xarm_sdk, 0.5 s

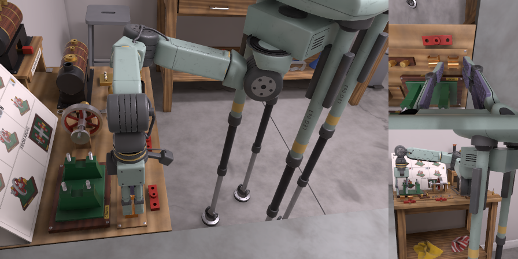R 711 41 63, 0 0 -100, 55 84 -1, 42. Base. Camera 955 425 666, -56 -51 -65, -73 68 9
arm.set_servo_cartesian([710.7, 40.6, 63.1, -179.7, -0.1, 147.0])
arm.set_gripper_position(296)
base.move(0.0, 0.0, 0.0)

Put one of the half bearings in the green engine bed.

arm.set_servo_cartesian([713.9, 38.2, 31.5, -179.7, 0.0, 147.0])
base.move(0.0, -0.1, 0.0)
